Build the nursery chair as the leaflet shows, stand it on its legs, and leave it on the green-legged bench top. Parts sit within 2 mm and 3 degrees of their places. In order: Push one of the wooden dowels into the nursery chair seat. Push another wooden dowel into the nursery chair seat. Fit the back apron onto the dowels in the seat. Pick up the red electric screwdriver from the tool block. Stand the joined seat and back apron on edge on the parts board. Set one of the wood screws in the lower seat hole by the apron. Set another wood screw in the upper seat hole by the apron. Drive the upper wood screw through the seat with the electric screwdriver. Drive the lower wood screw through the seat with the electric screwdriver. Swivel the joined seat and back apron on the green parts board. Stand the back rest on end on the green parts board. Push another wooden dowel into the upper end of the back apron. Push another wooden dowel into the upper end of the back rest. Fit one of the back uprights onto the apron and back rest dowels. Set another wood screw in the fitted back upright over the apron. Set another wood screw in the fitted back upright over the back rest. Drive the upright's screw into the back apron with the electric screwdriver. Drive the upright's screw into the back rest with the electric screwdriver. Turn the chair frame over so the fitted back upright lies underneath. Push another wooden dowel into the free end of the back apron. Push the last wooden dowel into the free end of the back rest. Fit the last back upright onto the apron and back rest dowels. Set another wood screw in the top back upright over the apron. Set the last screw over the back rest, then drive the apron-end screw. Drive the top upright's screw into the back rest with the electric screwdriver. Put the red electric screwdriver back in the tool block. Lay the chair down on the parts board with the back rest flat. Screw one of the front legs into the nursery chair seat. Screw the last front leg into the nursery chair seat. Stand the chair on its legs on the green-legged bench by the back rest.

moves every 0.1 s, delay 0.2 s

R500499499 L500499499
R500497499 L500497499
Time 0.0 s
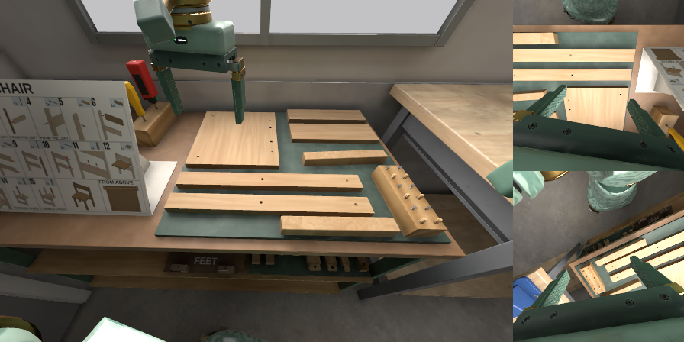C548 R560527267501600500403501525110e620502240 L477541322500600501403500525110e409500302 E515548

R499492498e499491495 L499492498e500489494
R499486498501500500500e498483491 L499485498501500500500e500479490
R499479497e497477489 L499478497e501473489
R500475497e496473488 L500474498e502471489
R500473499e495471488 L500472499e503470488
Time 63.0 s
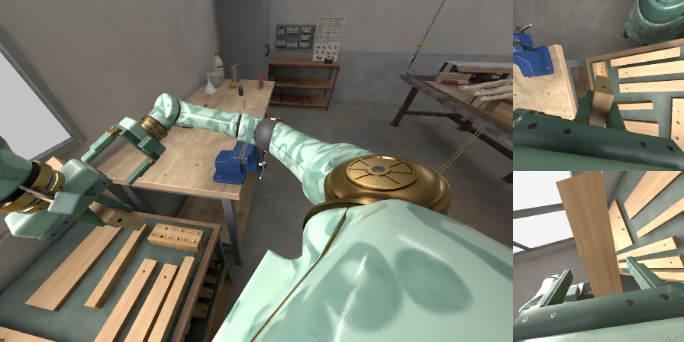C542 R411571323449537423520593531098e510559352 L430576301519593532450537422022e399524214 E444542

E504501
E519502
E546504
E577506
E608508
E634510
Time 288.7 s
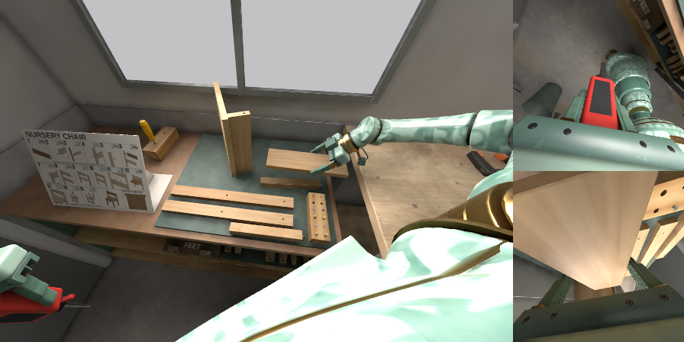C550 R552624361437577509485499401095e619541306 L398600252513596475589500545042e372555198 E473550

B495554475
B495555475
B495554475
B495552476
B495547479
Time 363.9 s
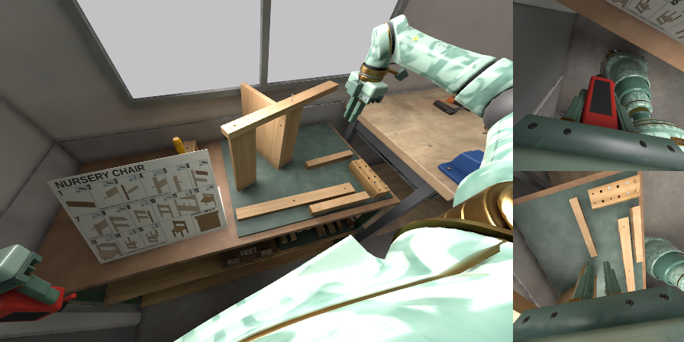C550 R580587378499600499526500403018e611538312 L398601253513596475589500545042e370556198 E473550

R537540492501500500500
R537541492
R537541492
R537541492
R537541492501500499500
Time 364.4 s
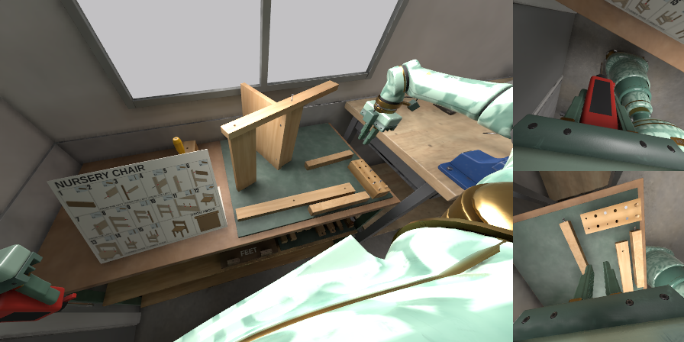C550 R600608374499600500526500403018e618540304 L397601253513596475589500545042e370556198 E473550

R535539492
R531534493
R525528494
R515517497
R508508498
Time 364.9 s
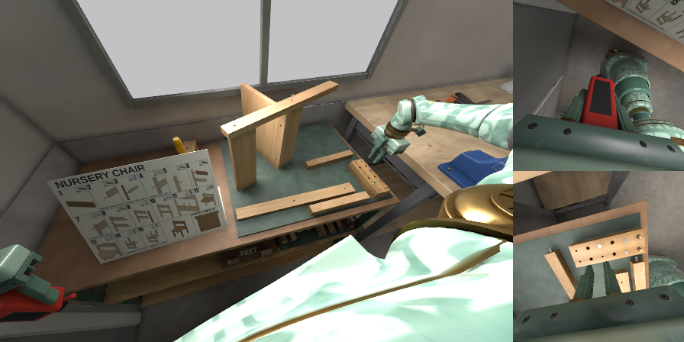C550 R619629369499600500526500403018e618543304 L397601253513596475589500545042e370556198 E473550

hold
hold
R500500500
hold
R500501500
R500508500
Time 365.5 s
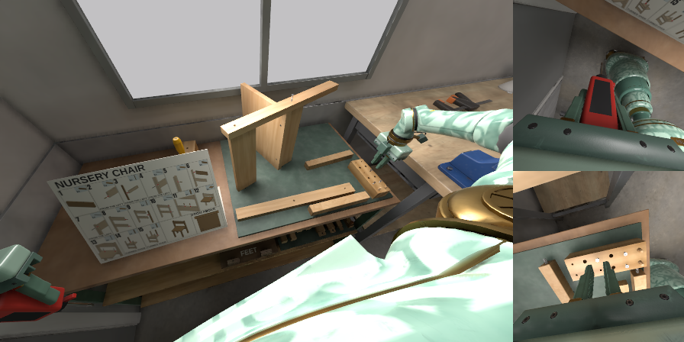C550 R623634369500600500526500403018e617545305 L397601253513596475589500545042e370556198 E473550

R500516500
R500518501
R501515500
R500513500
R500512499
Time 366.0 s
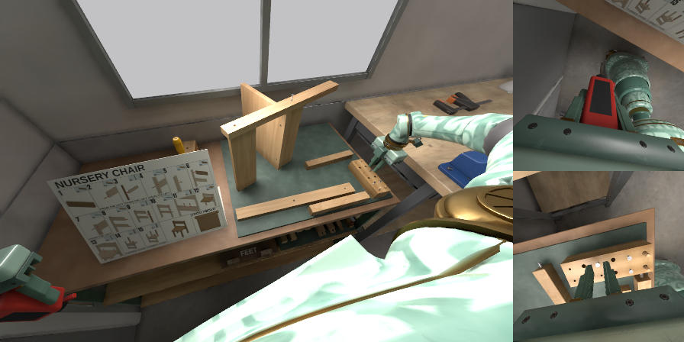C550 R623640369499600500526500403018e615548307 L398601253513596475589500545042e370556197 E473550

R500507500
R501502500
hold
R500500499500500499497
hold
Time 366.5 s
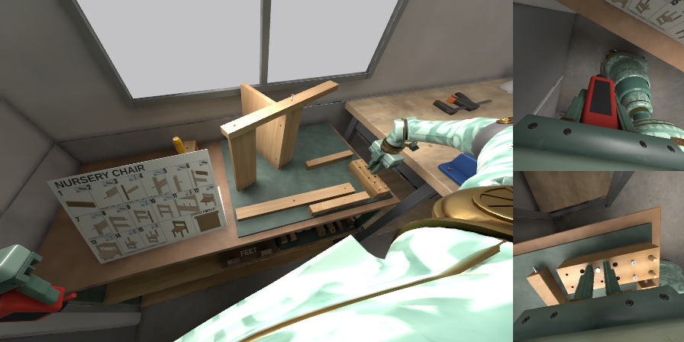C550 R623644369500600500526500403018e613550308 L397601253513596475589500545042e370556198 E473550

R500499500500500500497
hold
R500500500500500500497
hold
R500500499500500500497
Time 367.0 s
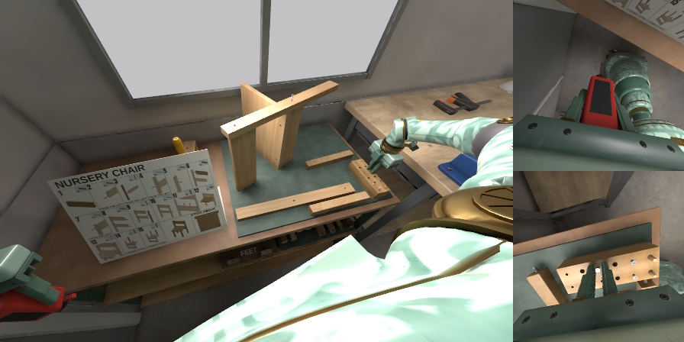C550 R623644369500600500526500403009e613550308 L397601253513596475589500545042e370556198 E473550

hold
hold
R501499500
hold
hold
hold
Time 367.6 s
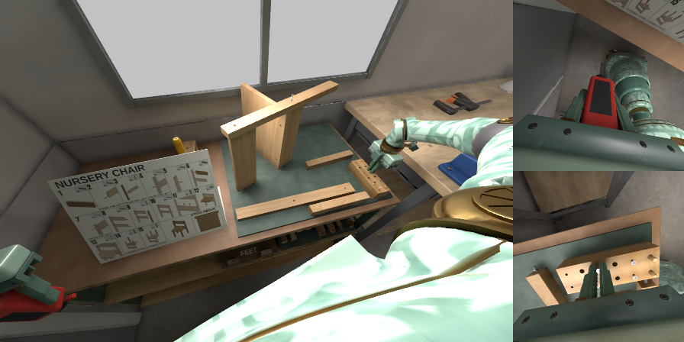C550 R623644369500600500526500403007e613550308 L398601253513596475589500545042e370556198 E473550

R500488499
R500477499
R500470499
R496470499
R485471498500499500500
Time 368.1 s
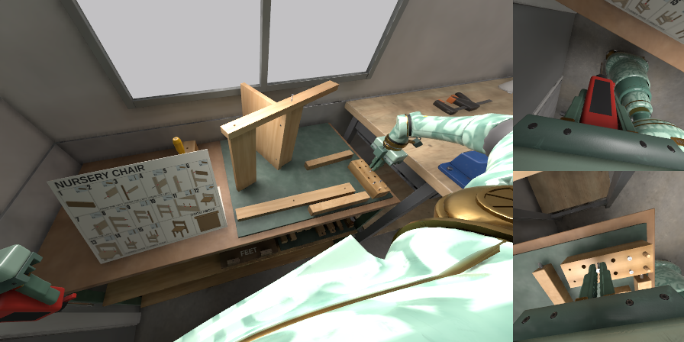C550 R623638369500600500526500403007e615548307 L397601253513596475589500545042e370556198 E473550

R472472496500497500500
R461471495499495500500
R457470495499495500500
R455470495500495501500
R454470495500495501500
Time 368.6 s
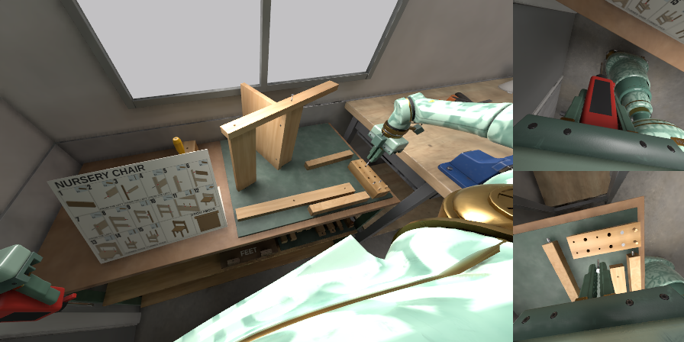C550 R610623367501600500531500405007e620541301 L397601253513596475589500545042e370556198 E473550

R454470495499495500500
R455470495499495500500
R455471495499495500500
R454471495499494501500
R454470494499494501500
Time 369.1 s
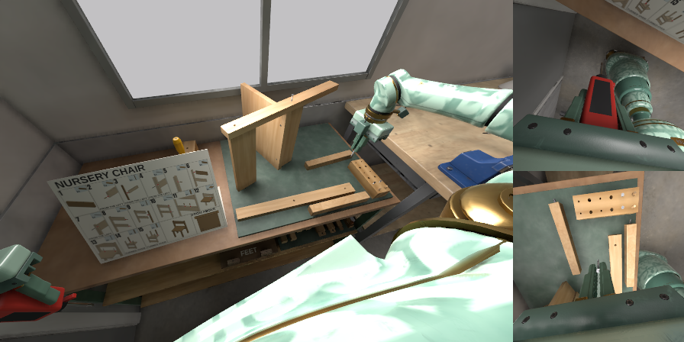C550 R587607365501600500539500408007e620539301 L398601253513596475589500545042e370556198 E473550

R454470494500495500500
R454471495500495500500e485498521
R454472495500495500500
R453472495499495500500
R452474494499495500500
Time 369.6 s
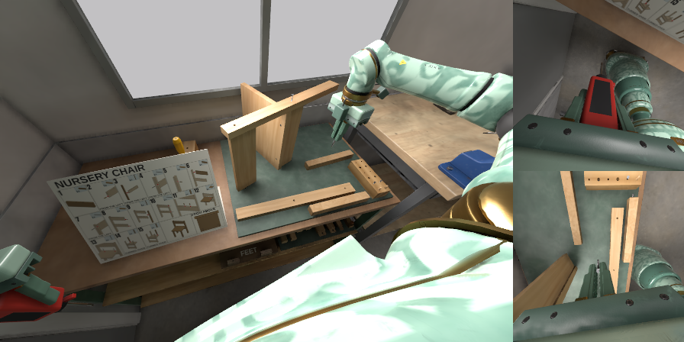C550 R563591362501600501548500412007e614539309 L398601252513596475589500545042e370555198 E473550

R452475495500494500500
R452475495500494500500
R452476495500495501500
R451477494499495501500
R451477494499495500500
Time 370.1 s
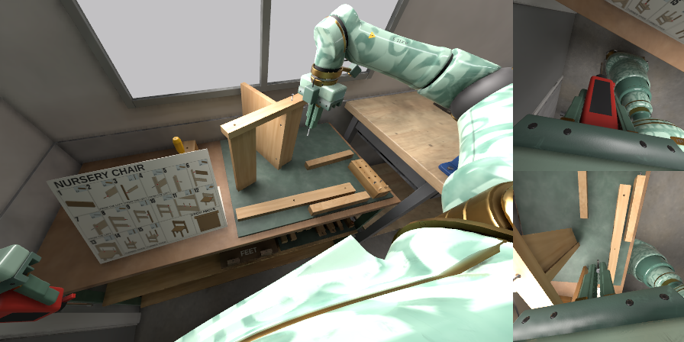C550 R538578359502600500556500417007e600536322 L398600252513596475589500545042e370556198 E473550

R451477494500495500500
R450478494500495500500
R451478495500495500500
R451478495500495500500
R451477494500495501500
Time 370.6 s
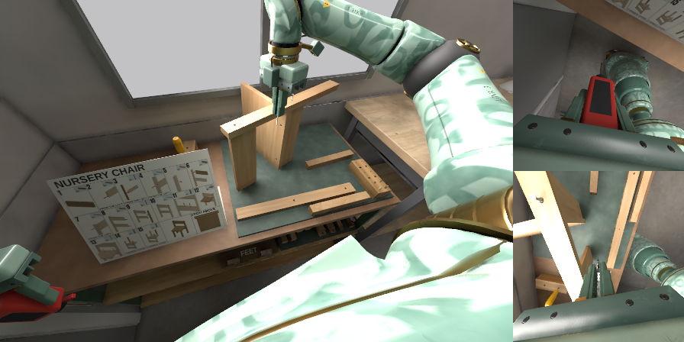C550 R512566356502600500563499423007e580530332 L398600252513596475589500545042e370556198 E473550

R451477494500494501500
R454481494501495501500
R468499496501497500500
R484516498500498500500
R496518500
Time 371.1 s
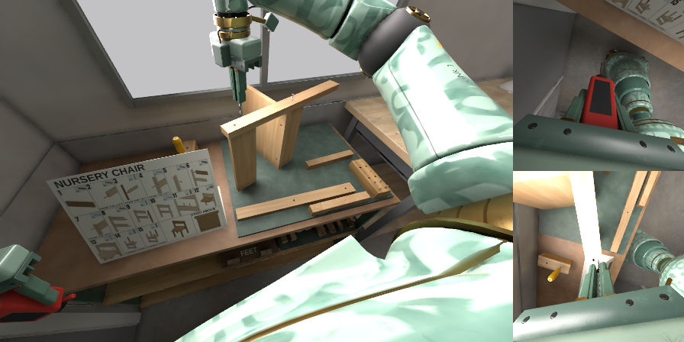C550 R487556354502600500570499429007e555521335 L398601252513596475589500545042e370556198 E473550

R500510500
hold
R500500500
hold
hold
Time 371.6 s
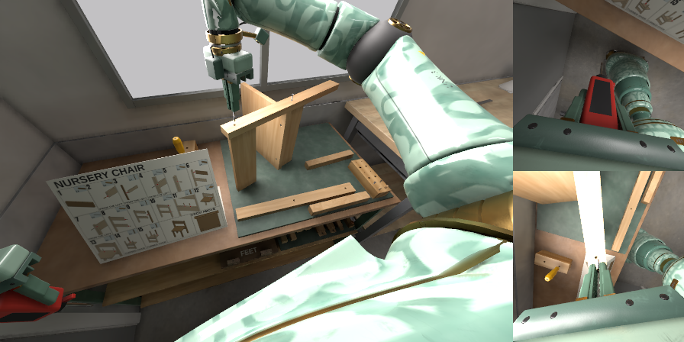C550 R484562353502600500571499430007e551524336 L398600252513596475589500545042e370556198 E473550

R502502502499500502500
R502503504498500503500
R501504503
R500503501
R500504499
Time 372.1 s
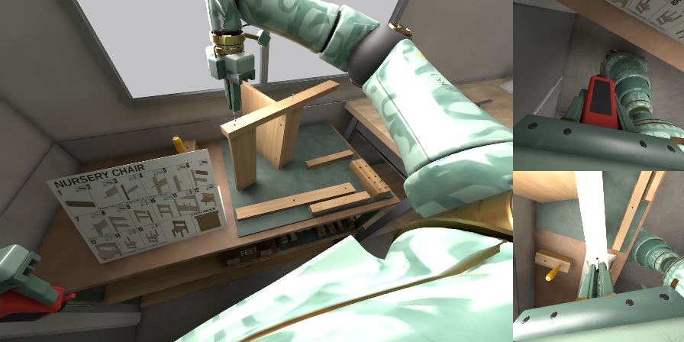C550 R484563355499600498571499429007e552526336 L398600252513596475589500545042e370556197 E473550

R500505499
hold
R501501500
hold
hold
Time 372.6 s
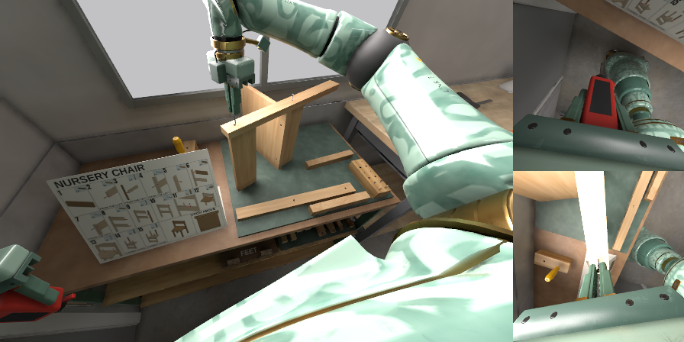C550 R484565355499600498571499430007e553527336 L398600252513596475589500545042e370556197 E473550

R501503499
R501506499
R500507500
R500509500500500500512
hold
R501506501
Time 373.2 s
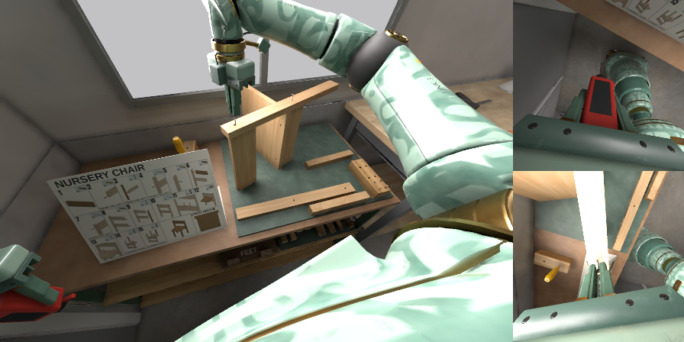C550 R484566355499600498571500429007e553528337 L398601253513596475589500545042e370556198 E473550

R501500500
hold
hold
R500498500
R500491500
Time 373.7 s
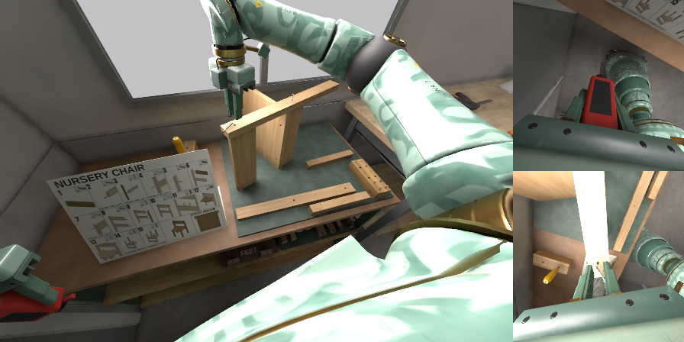C550 R484568355499600498571500430019e553529337 L398600252513596475589500545042e370556198 E473550

R501482499
R501477499
R501478499
R500486499
hold
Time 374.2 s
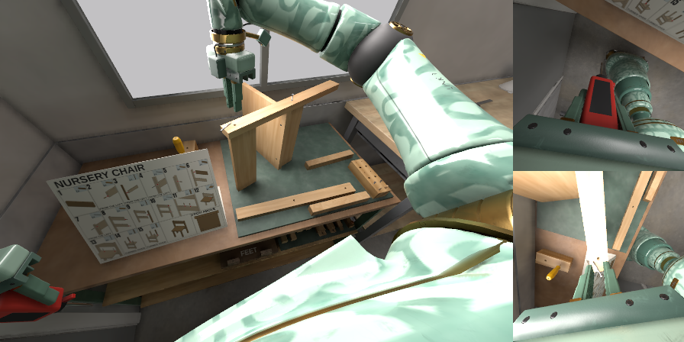C550 R484561355499600498571500429019e553525336 L398600252513596475589500545042e370556198 E473550

hold
hold
R499502498504498497504
R497506496509497493500
R494509493514495489500
R492510492517494487500
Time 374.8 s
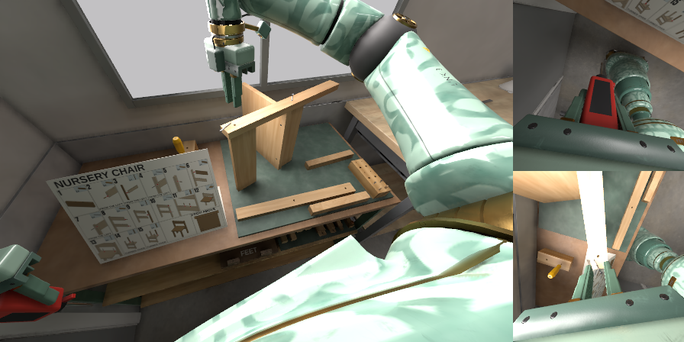C550 R484559355500600500572500430023e551523335 L398600252513596475589500545042e370556197 E473550

R490511490519493485500e476483493
R490511490520493484500e472478490
R490510490519493484500e469477487
R491508491518493486500e467481486
R493507493515494488500e472484486
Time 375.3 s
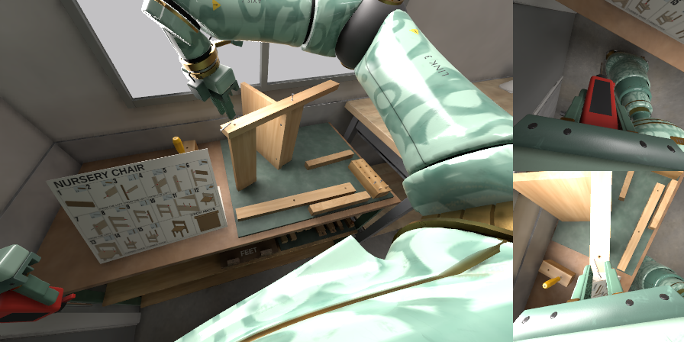C550 R480565350522592531579502439023e541516333 L398600252513596475589500545042e370555197 E473550

R495504495511496492500e479487488
R497502497506498496500
R499501498502499498500
hold
hold
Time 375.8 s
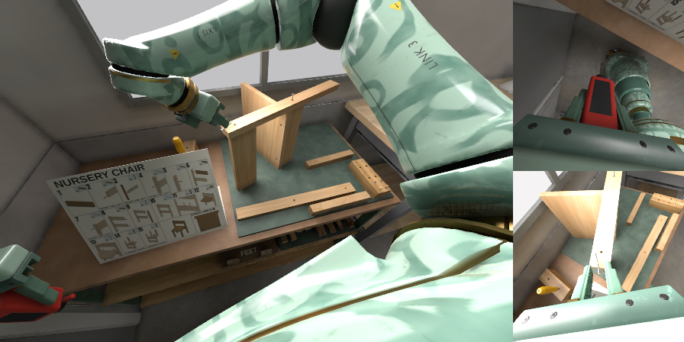C550 R476568347533577554585501447023e528508326 L398600252513596475589500545042e370555198 E473550

hold
R501504499
R501509500500499500500
R500510500
R500509500
R500507500
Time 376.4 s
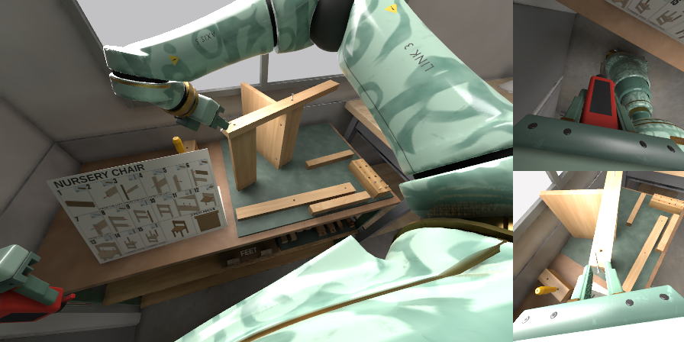C550 R476570347534577555585500448023e528509327 L398600252513596475589500545042e370555198 E473550

R501506500
hold
hold
R500500499
R500500499500500500497
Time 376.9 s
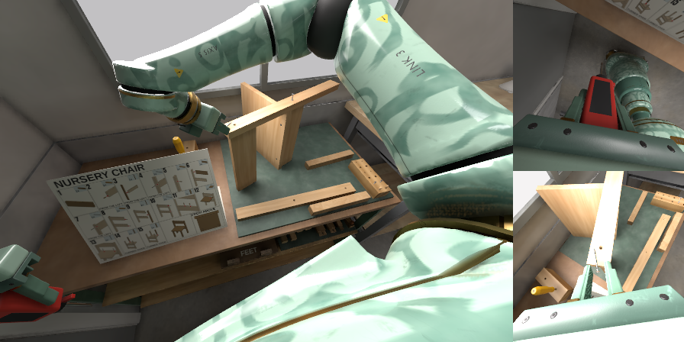C550 R476573347533577555585500448023e527511327 L398600252513596475589500545042e370555197 E473550

hold
R501499500500500500497
hold
R501499499500500500497
hold
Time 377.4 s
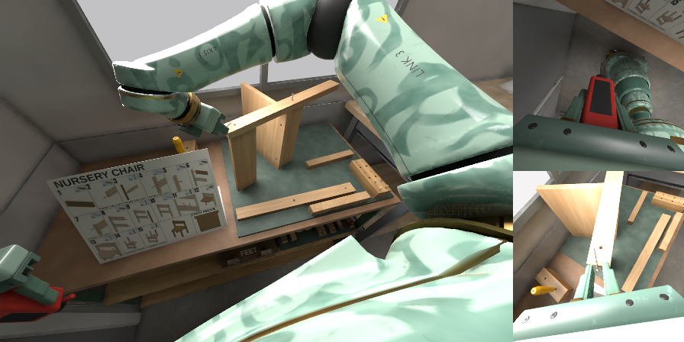C550 R476574347533577555585500448016e527511327 L398600252513596475589500545042e370555197 E473550

R500500499500500500497
R500500500
R500500500500500500497
hold
R501499499500500500497
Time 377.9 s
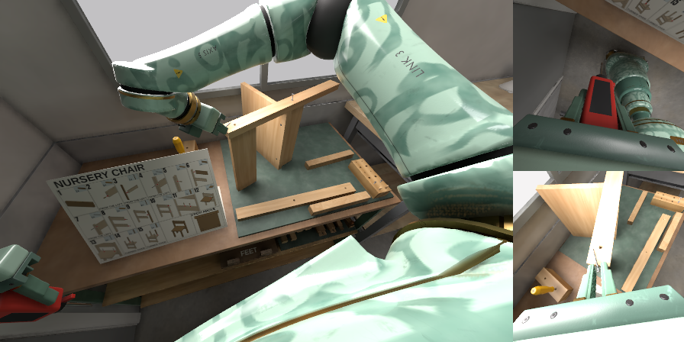C550 R476574347533577555585500448007e527511327 L398600252513596475589500545042e370555197 E473550

hold
hold
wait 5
R501489500
R501479500500500501500
R501477500498501503500
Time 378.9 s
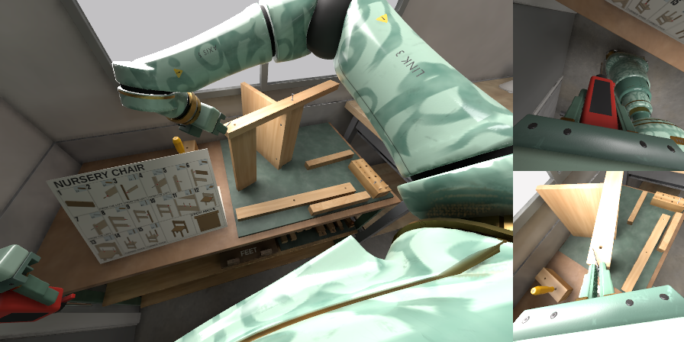C550 R476573347534577555585500448006e527511327 L398600252513596475589500545042e370555197 E473550

R502482500495503506500
R504489501491506512500
R506494502488509517500
R507497503485510519500
R507497502484510521500
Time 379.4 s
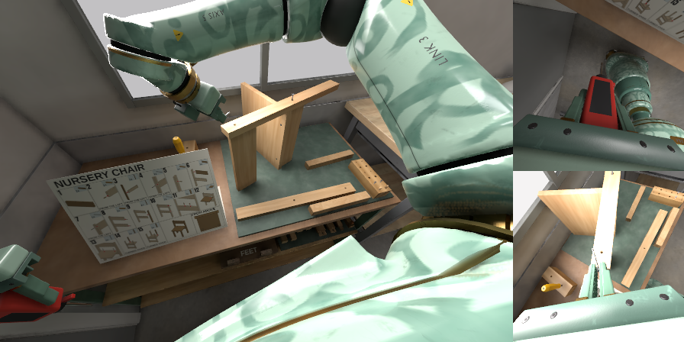C550 R477565348528583548583504444006e533508328 L398600252513596475589500545042e371555198 E473550

R506496502483511522500
R506495503483511522500
R505494503483511521500
R505494503484511521500
R505493503484511521500
